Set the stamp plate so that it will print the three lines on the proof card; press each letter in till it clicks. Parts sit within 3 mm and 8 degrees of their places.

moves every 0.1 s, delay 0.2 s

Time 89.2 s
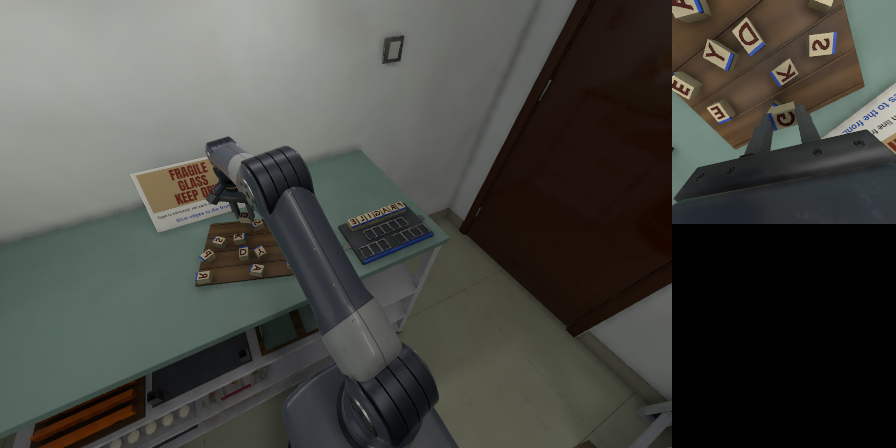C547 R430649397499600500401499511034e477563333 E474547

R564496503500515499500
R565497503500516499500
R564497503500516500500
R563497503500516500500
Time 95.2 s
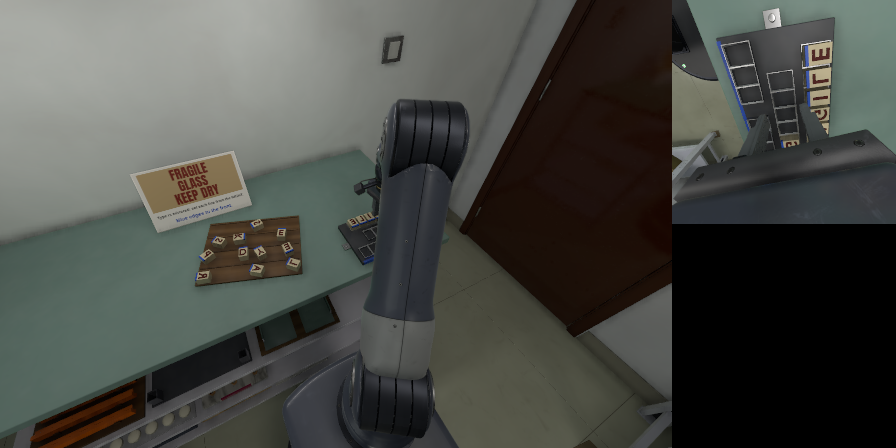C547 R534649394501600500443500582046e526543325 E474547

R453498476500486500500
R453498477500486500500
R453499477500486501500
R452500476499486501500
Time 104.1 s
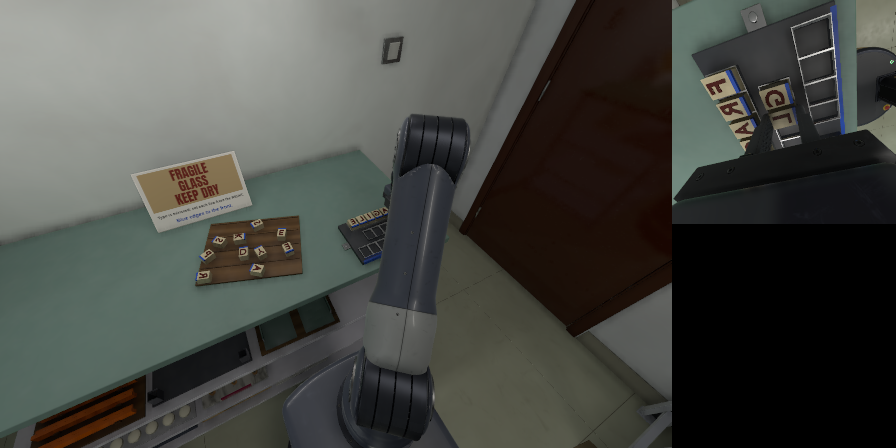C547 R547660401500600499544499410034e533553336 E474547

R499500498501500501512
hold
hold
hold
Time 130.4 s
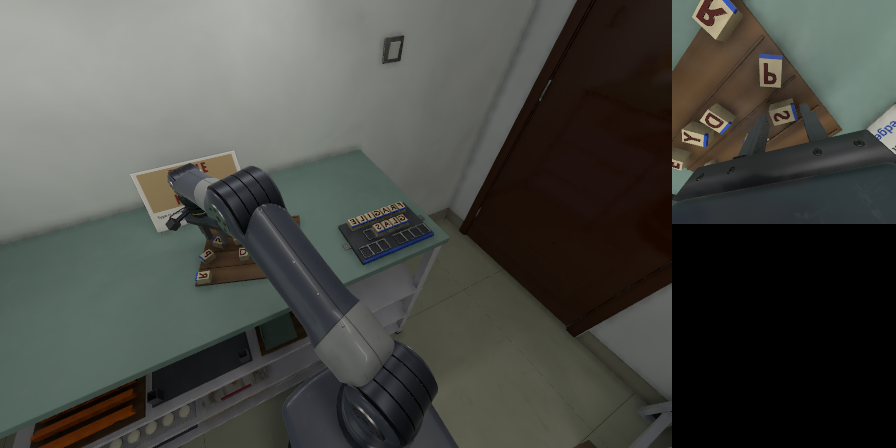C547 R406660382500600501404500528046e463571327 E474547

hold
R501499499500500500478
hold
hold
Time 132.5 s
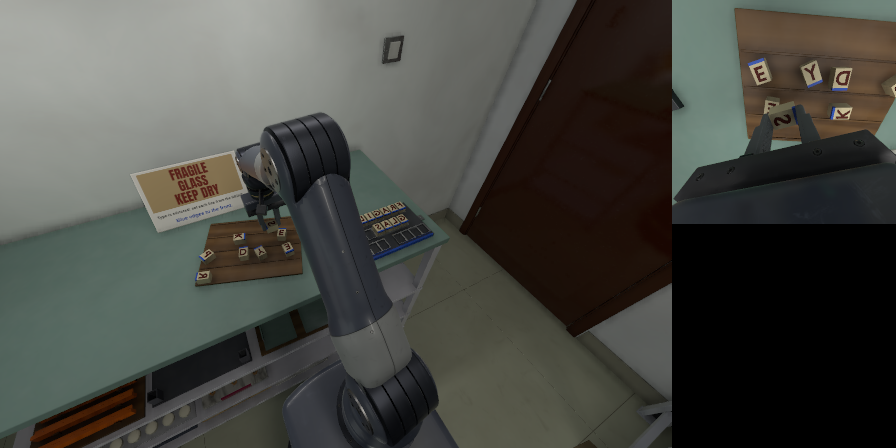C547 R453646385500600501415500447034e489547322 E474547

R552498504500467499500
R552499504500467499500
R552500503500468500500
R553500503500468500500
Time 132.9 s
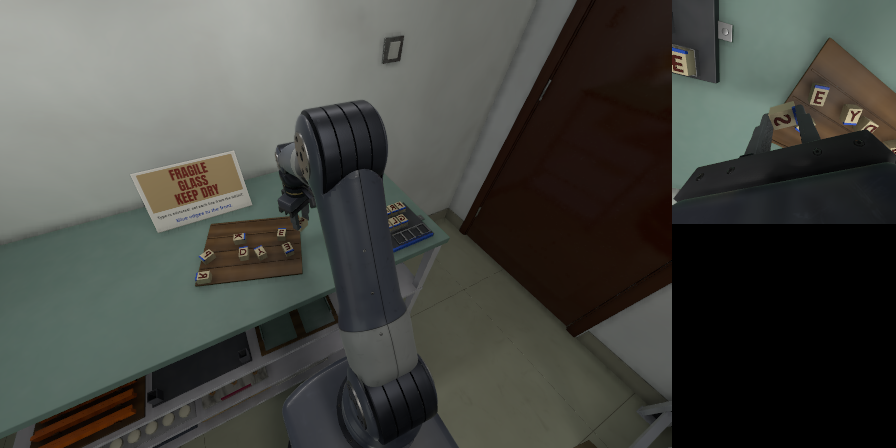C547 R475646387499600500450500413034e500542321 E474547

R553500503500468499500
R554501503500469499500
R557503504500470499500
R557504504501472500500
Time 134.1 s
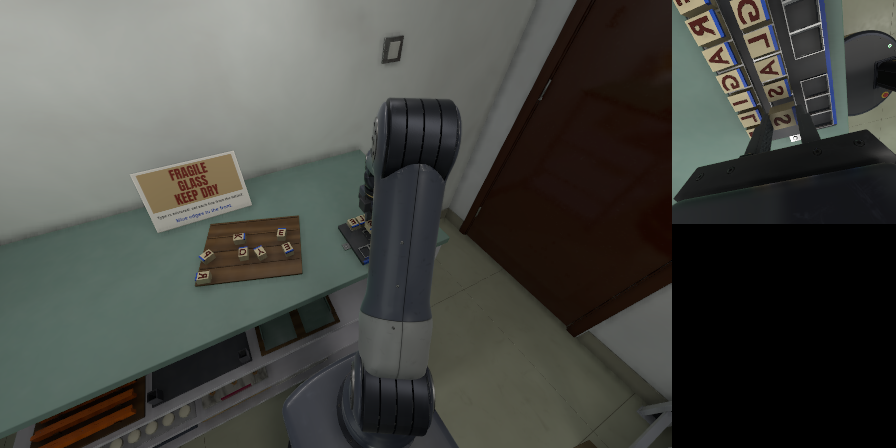C547 R527653390500600500543500410034e523542324 E474547

hold
hold
R499500499
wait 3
R500503500
R499506501501500501500
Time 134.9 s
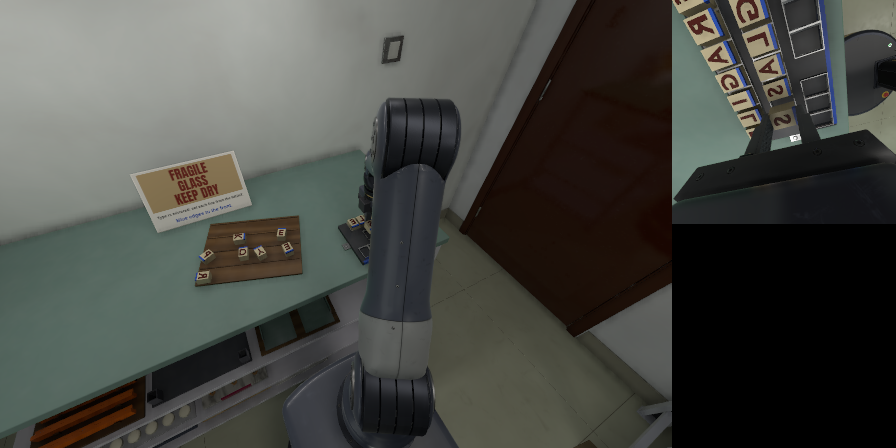C547 R526653390500600500543500410034e523542324 E474547

R499510500
R500512499
R501511499
R501509499
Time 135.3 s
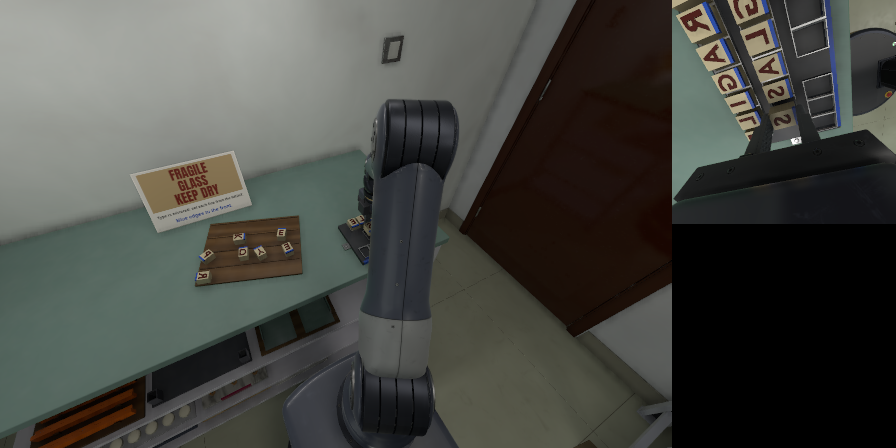C547 R526655390499600500543501410034e523543325 E474547

R500510499
R500511499
R500512499
R499516498
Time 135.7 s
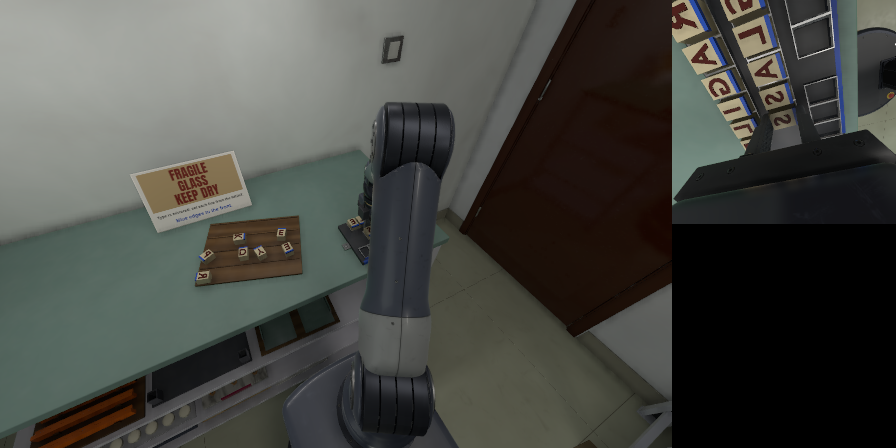C547 R526660390499600500543501410034e523545328 E474547

R499517498
hold
hold
R499509498
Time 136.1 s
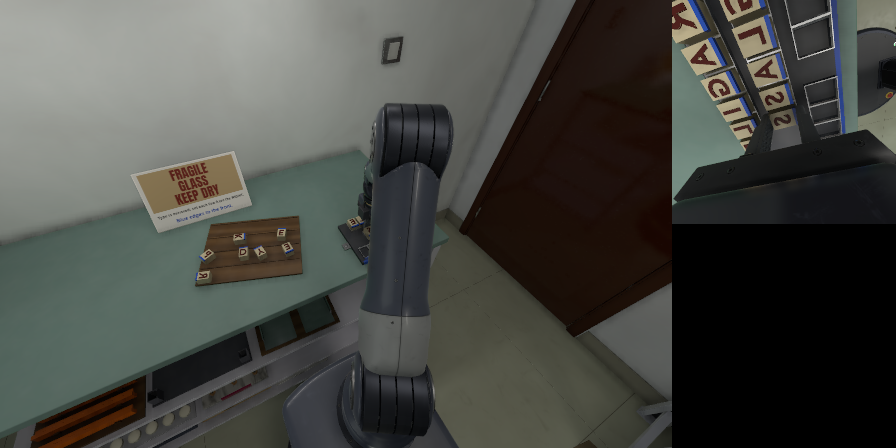C547 R526661391499600500543500410034e523546330 E474547

R499502498
R499500498
R499500498501500500512
hold
hold
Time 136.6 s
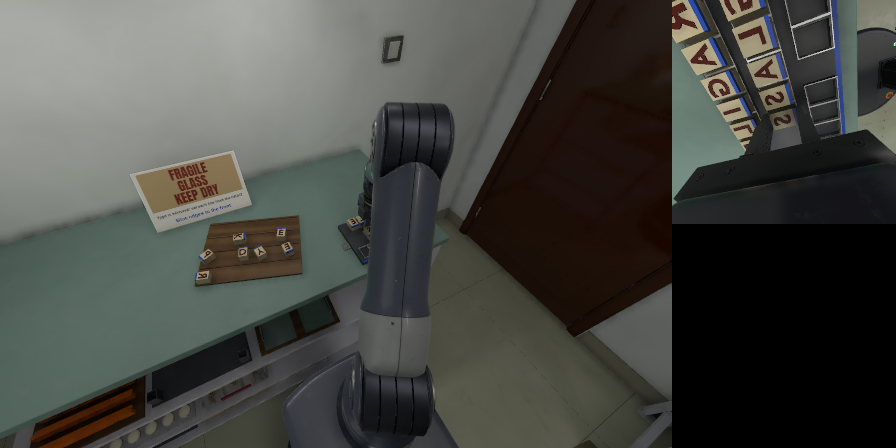C547 R526660390499600499543500410034e523545328 E474547

R500499500
hold
hold
hold
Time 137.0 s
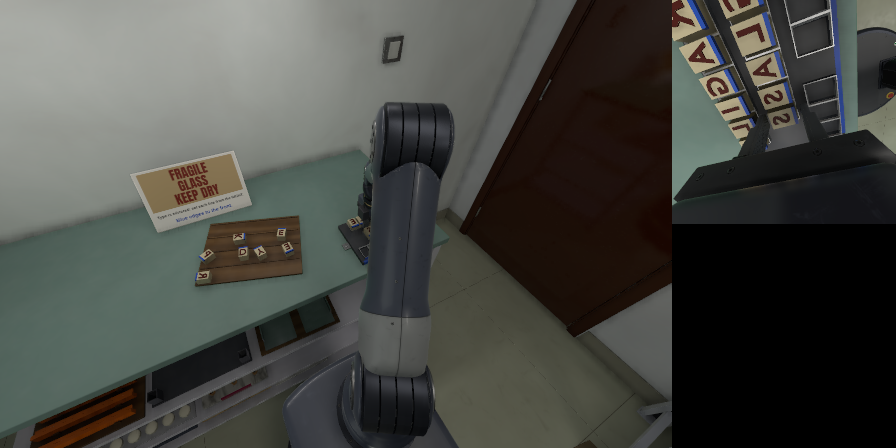C547 R526660390499600500543500410046e523545328 E474547

R500489499
R497480499500499500500
R484478499500495500500
R470481498500491500500
R457485497500487500500
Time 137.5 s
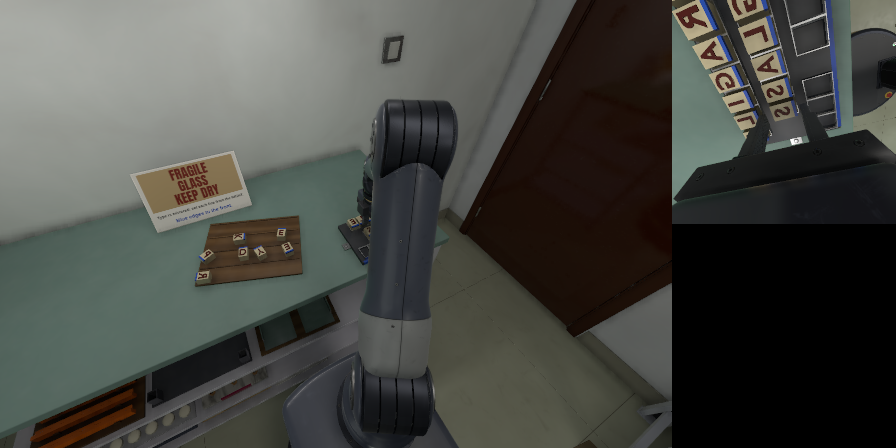C547 R525656390499600500544501410046e523543326 E474547

R449490497500484500500
R447494497500482500500
R448496497500481500500
R451497497500481500500
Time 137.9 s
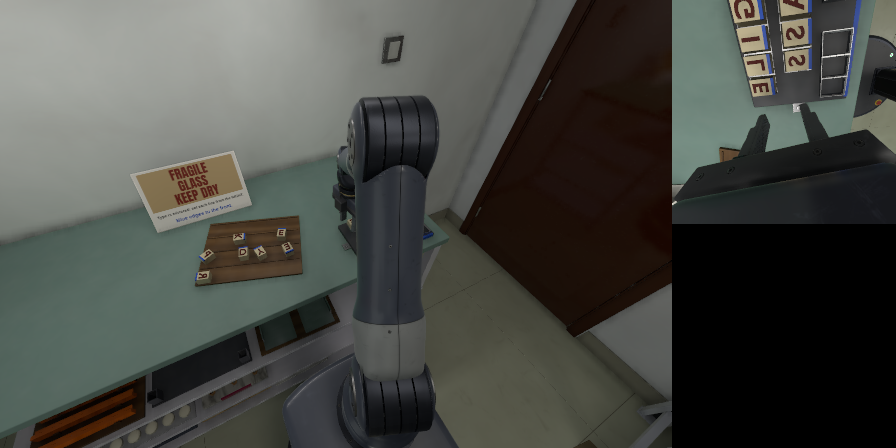C547 R505650389500600500562500422046e515541322 E474547

R452498497500481501500
R455499497500482501500
R456499497500482500500
R455499498500481500500
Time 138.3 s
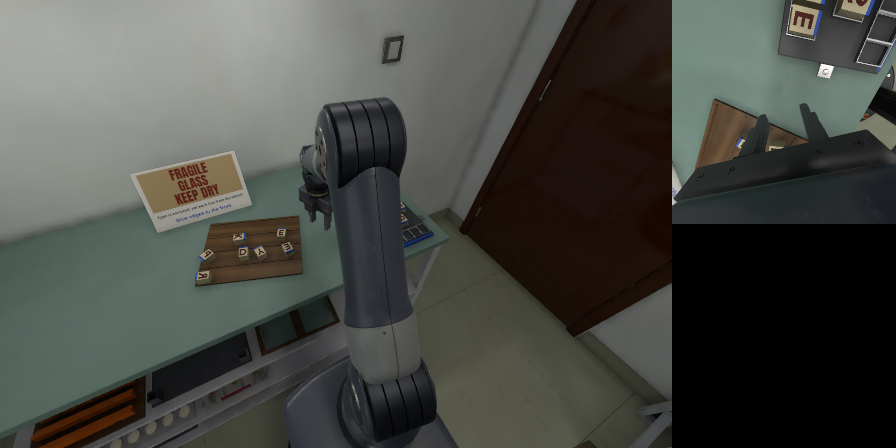C547 R484648388500600500582500443046e506542322 E474547

R456499498500481501500
R455500497500481501500
R455500497500481500500
R453501497500481500500
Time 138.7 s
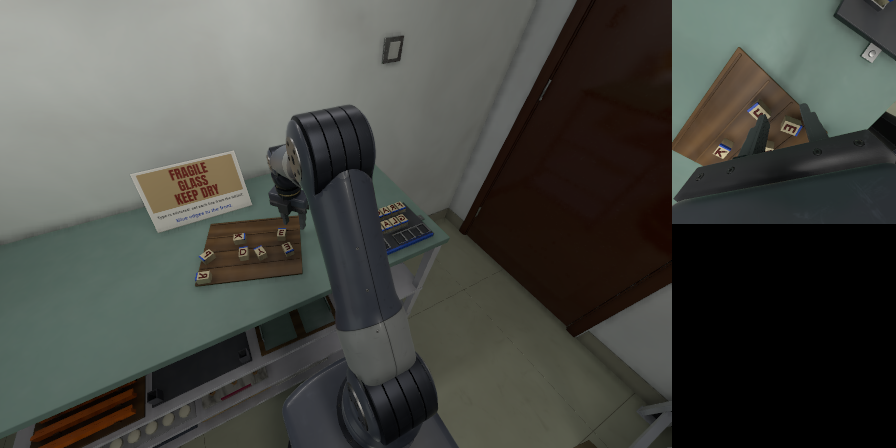C547 R465648387500600500595500468046e497545323 E474547

R452501497500482501500
R449502497500482501500
R449504497501483500500
R452507497501485500500
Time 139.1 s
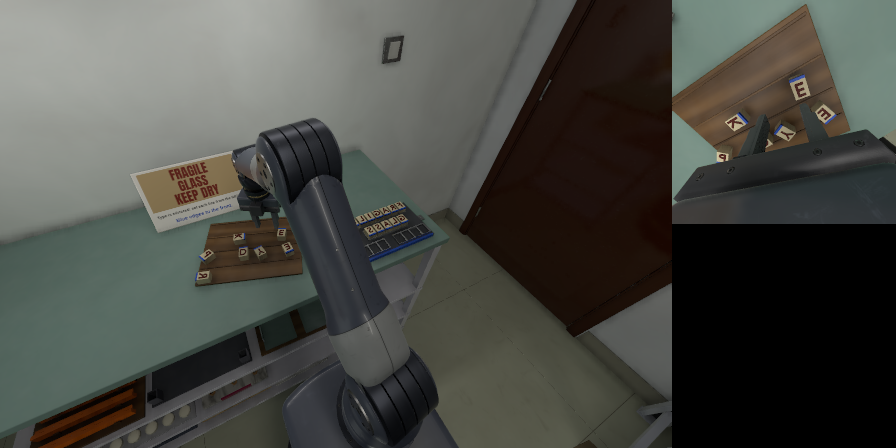C547 R444649386500600500600500496046e487550325 E474547

R458509497500487501500
R472511498500491501500
R485511499500495501500
R495506499500498500500
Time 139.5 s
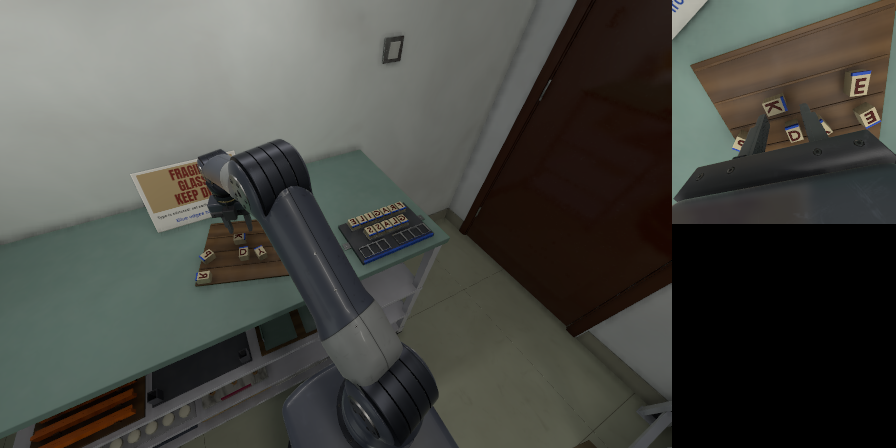C547 R426652385500600500599500516046e475559327 E474547

hold
R501499500
hold
hold
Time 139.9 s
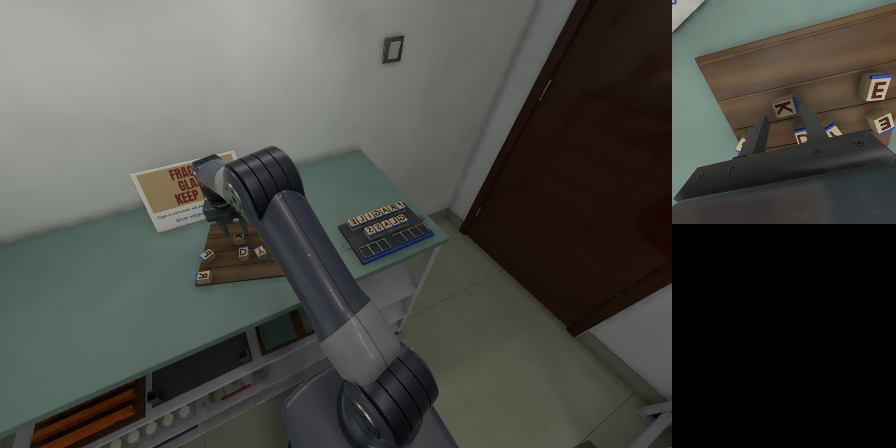C547 R421655385500600500598500520046e472562328 E474547

hold
R502499500
R503499500
hold
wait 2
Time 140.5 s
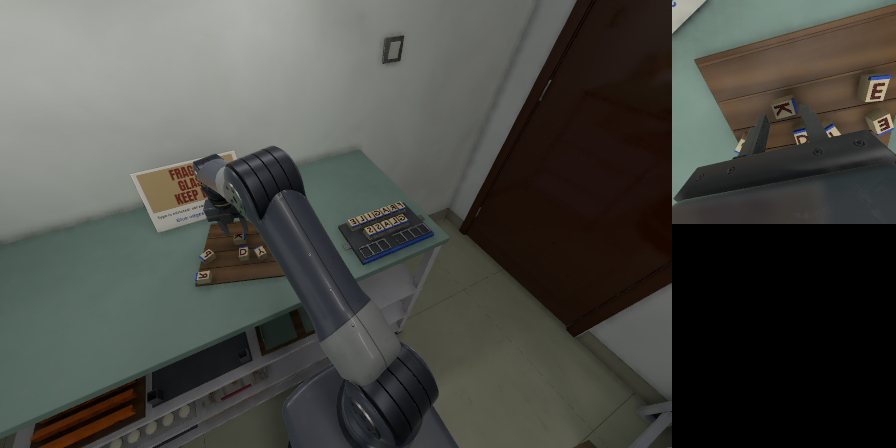C547 R422655385500600500598500520046e472562328 E474547

R502504499
R502509500500500501500
R502512500
R502512500
R501510499
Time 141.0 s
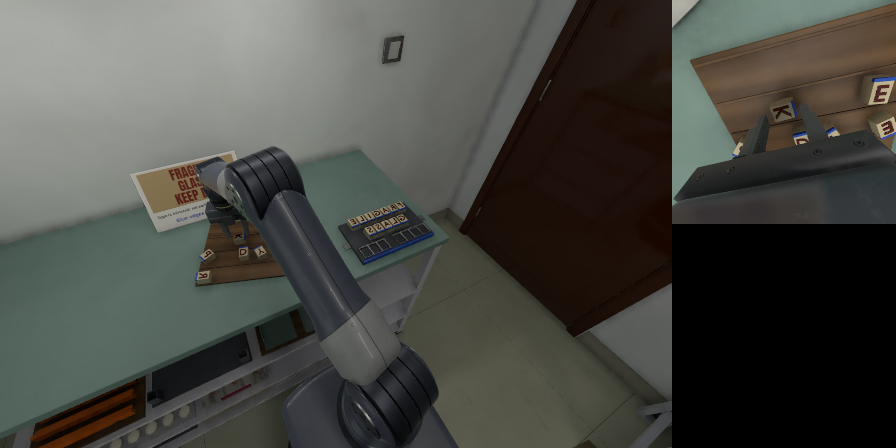C547 R422657386500600500598500520046e472563328 E474547

R501506499
hold
hold
R501499500501499500478
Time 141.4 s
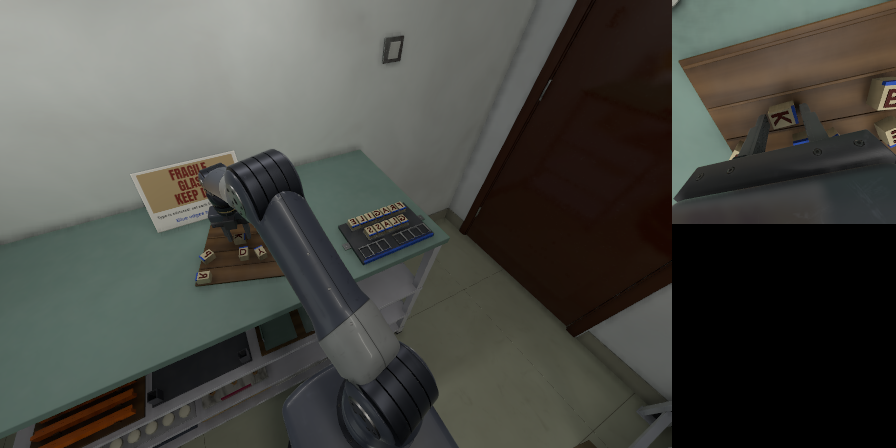C547 R422662385500600500598500520046e472564329 E474547

hold
R501499499500500500500
hold
hold
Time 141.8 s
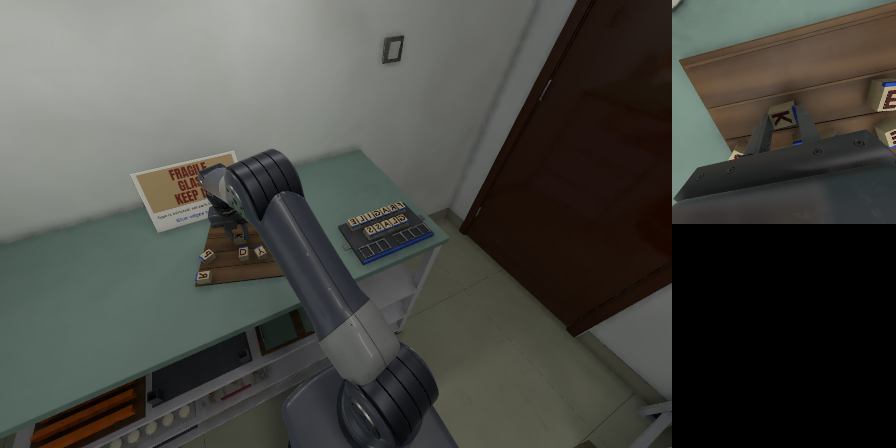C547 R422662386500600501598500521035e471564329 E474547

hold
R501488499
R502477499
R507472500500501500500
R516475501500503500500
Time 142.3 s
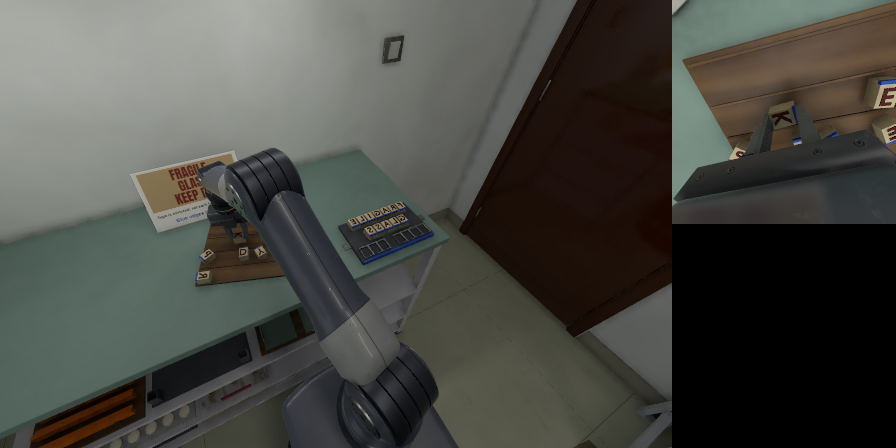C547 R422658385500600500598500521034e472564329 E474547

R532481502500507500500
R546486503500509500500
R555490504500511500500
R557494504500512500500
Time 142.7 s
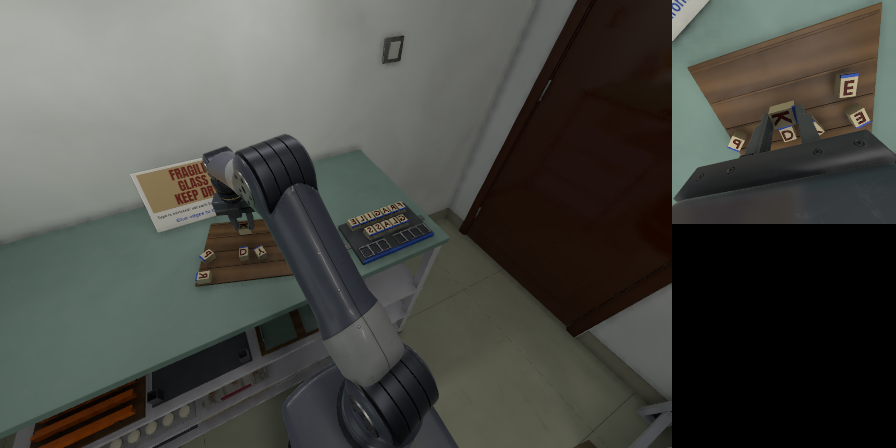C547 R432649386500600501599500514034e478557326 E474547

R558496503500513500500
R558496503500514500500
R557496504500515499500
R556497504500516499500
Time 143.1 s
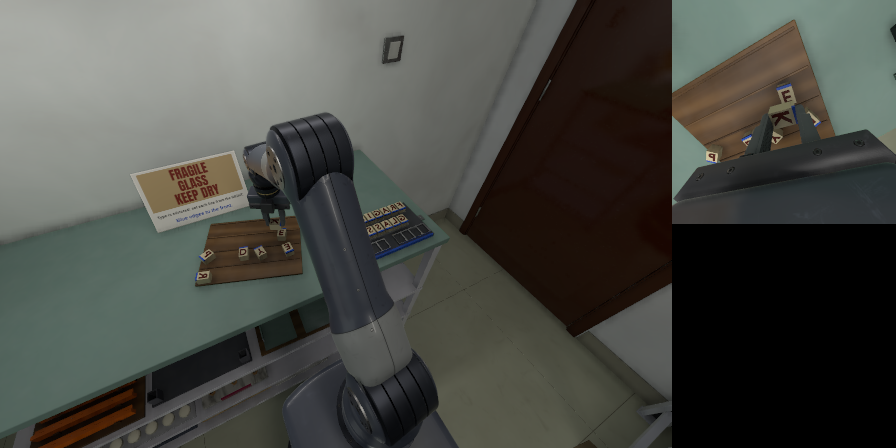C547 R453647388499600501600501498034e490548324 E474547

R557498504500516500500
R557498504500516500500
R557498504500516499500
R556498503500516499500
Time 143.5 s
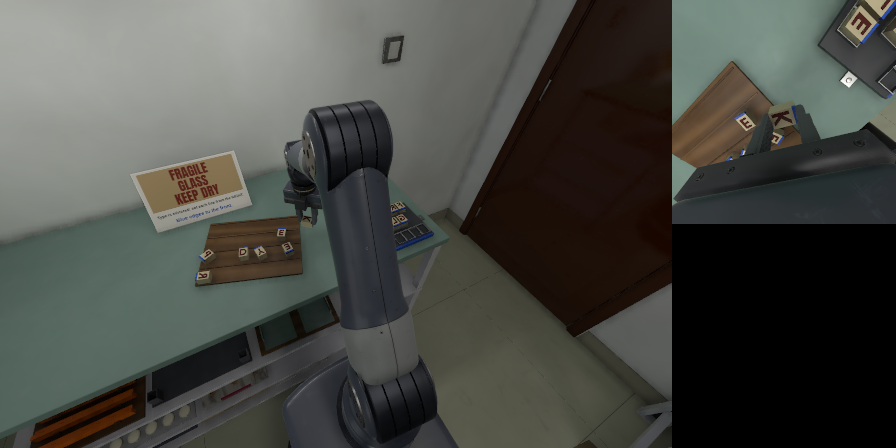C547 R480646390499600501596501472034e502543322 E474547

R557499503500517500500
R556499504500517500500
R557500504500517499500
R556500503500516499500
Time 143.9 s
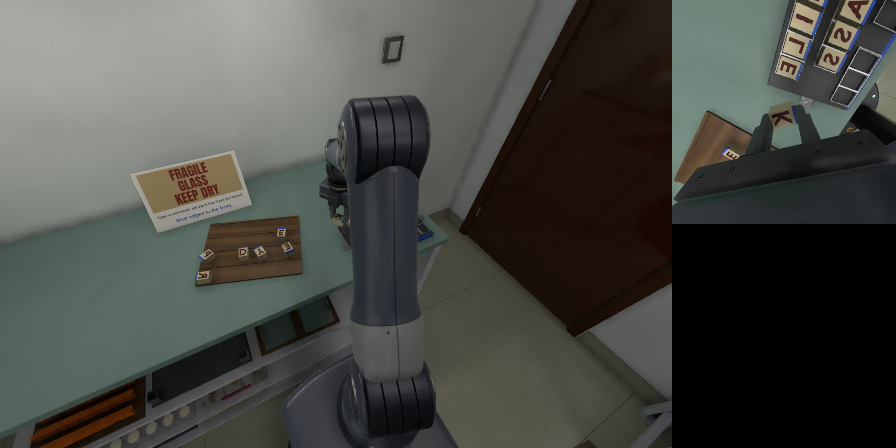C547 R505646391499600501586501449034e512541322 E474547

R557501503500516500500
R557501504500515500500
R556501504500514499500
R556502504500514499500
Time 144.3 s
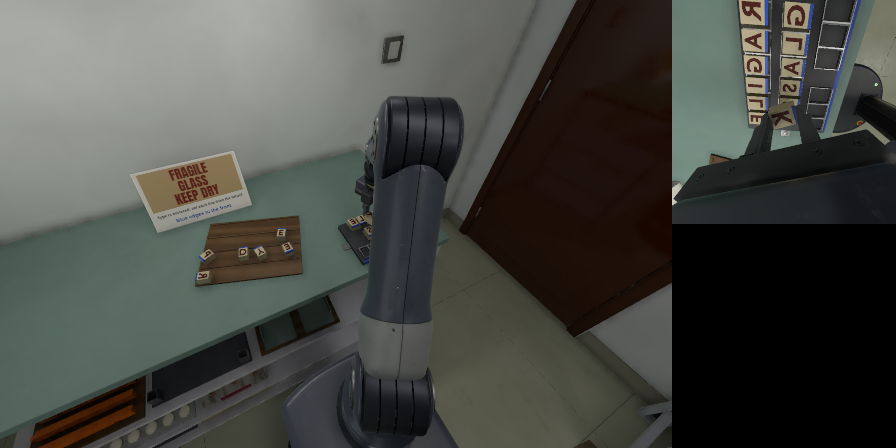C547 R526646393500600500573501431034e523541323 E474547

R555503503500513500500
R556504503500513500500
R551506503500511499500
R544509503500509499500
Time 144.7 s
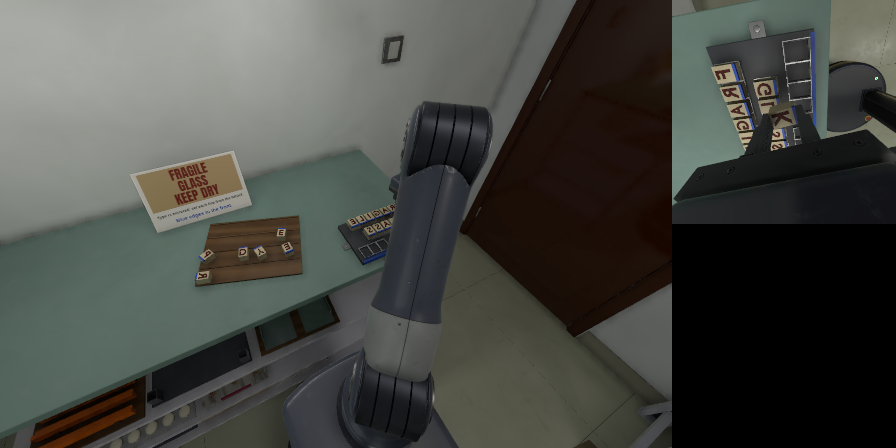C547 R553647395499600500555500416034e533544325 E474547

R530511502500506499500
R517511500500503500500
R507506500
R502501500501501500500
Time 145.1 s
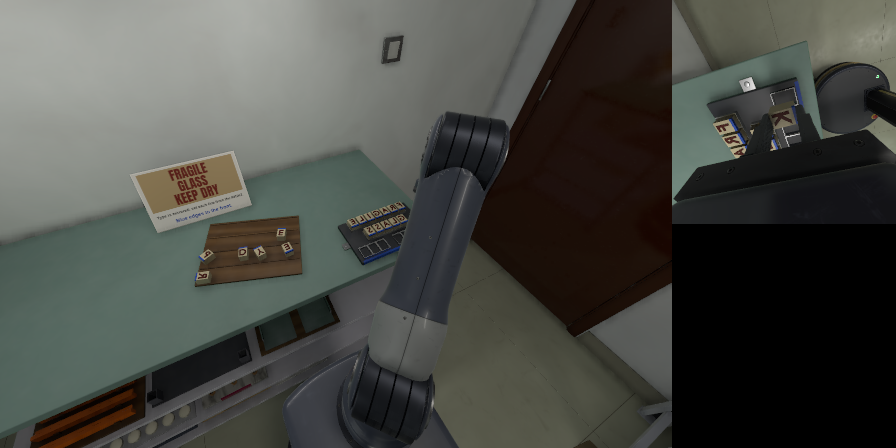C547 R569652396500600500544500410034e542550329 E474547

hold
hold
hold
hold
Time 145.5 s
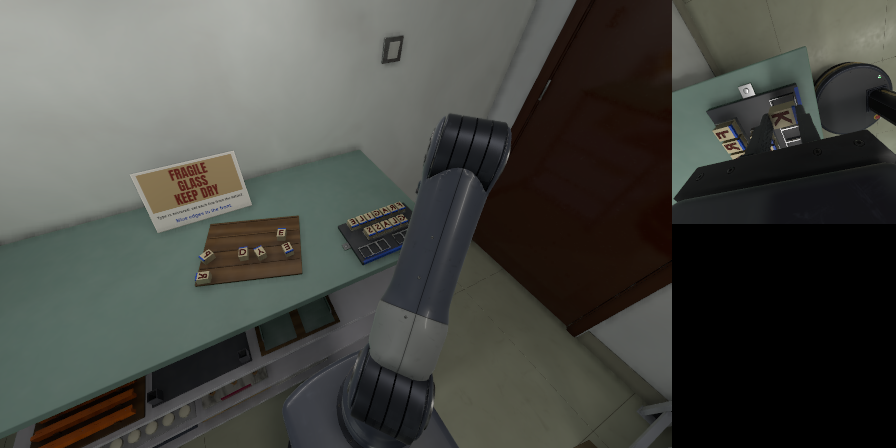C547 R571653396500600501543501410034e543551330 E474547

R498499499
hold
R498500499
hold
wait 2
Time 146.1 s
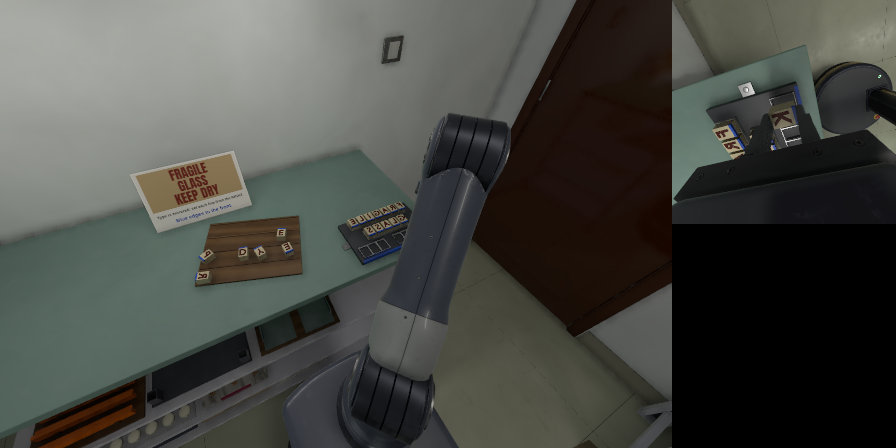C547 R570653396500600501543501410034e543550329 E474547

R501502500
R502506500500499499500
R501509500
R500510499
R500510499
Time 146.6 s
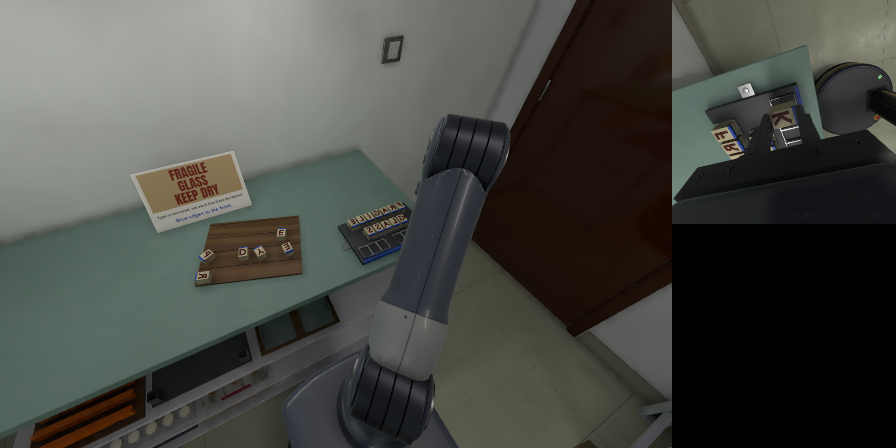C547 R570654396500600501543500410034e543551330 E474547

R500509499
R500510499
R499512499
R499513499
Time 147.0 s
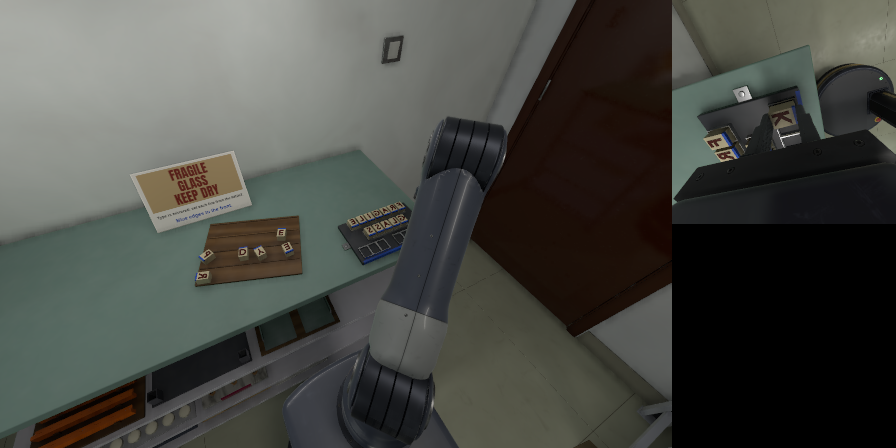C547 R571659396501600500544500410034e544553332 E474547

R499518498
R499519498
hold
hold
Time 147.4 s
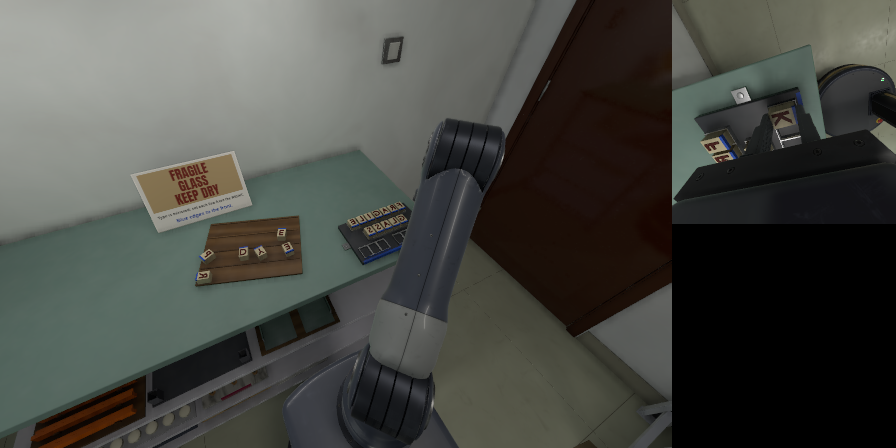C547 R571660397501600501544500410034e545554333 E474547

R499509498
R499502498
R499500498
R499500498499500500512
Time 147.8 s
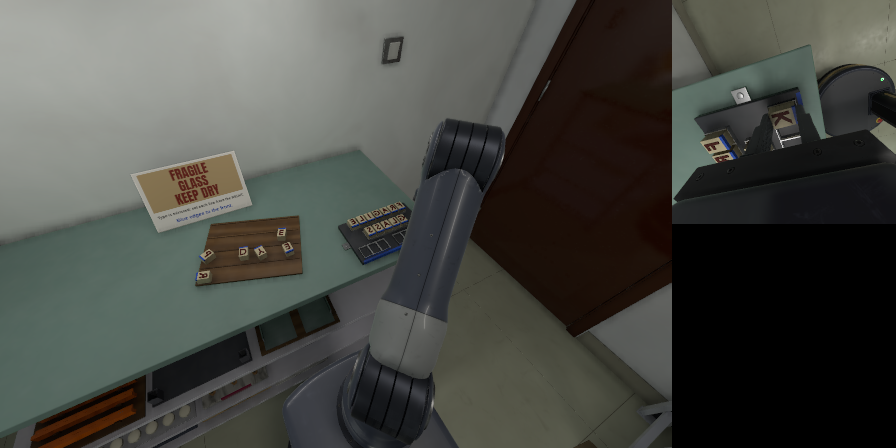C547 R571660397501600501544500410034e544553333 E474547

hold
hold
hold
hold
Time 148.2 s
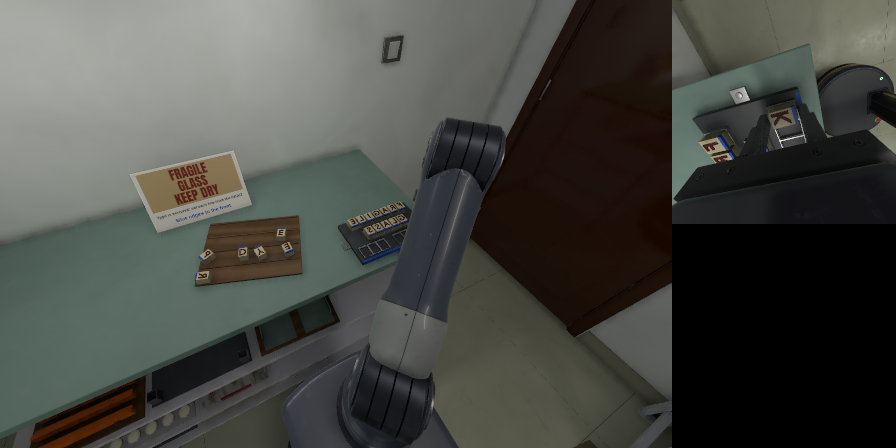C547 R571660396501600500544500410046e544553332 E474547

hold
R499490500
R497481499
R486478497
R472481494
